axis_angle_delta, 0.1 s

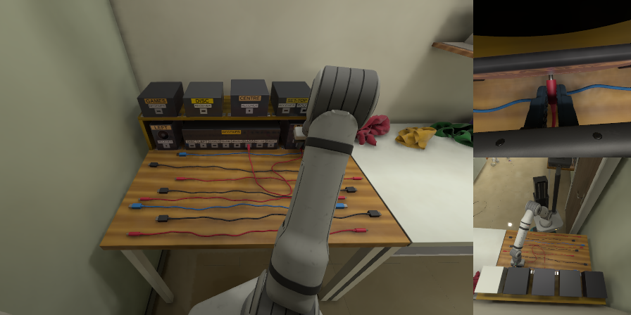R 547 -403 818, 35 -14 -93, -36 -93 0, 11. Base. Head -21 41. Camera 2 120 1359, 70 -27 -66, -36 -93 0

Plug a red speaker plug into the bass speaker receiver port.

position: 0.9 -0.4 0.0; rotation: -0.26 -0.66 0.71 0.7; gripper: 0.0
base: 0.0 0.0 0.0
